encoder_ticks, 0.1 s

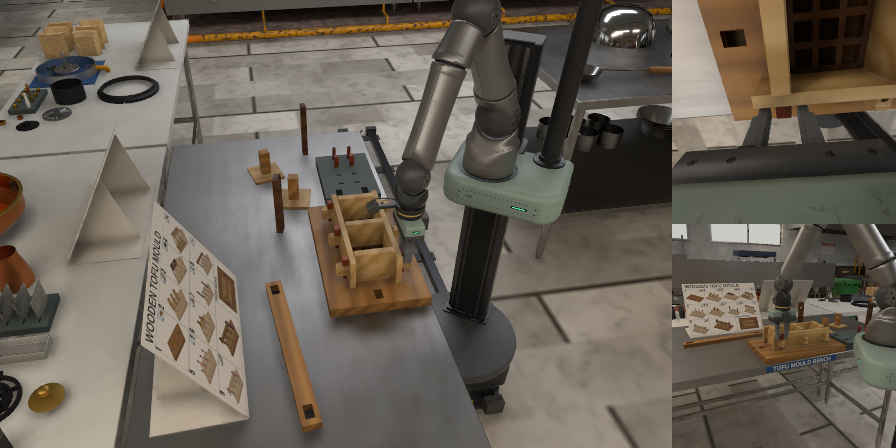R joints 14 29 0 125 -1 26 41, 436 -96 98, 0 -1 -100, -81 -59 0, 30. Torso joints 582. Base. Camera 1421 211 969, -71 -36 -61, -45 90 -1
2203,2372,2051,3474,2036,2346,2520,30,582,0,0,2048

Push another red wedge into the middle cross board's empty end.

2205,2337,2051,3472,2038,2383,2516,30,582,0,0,2048
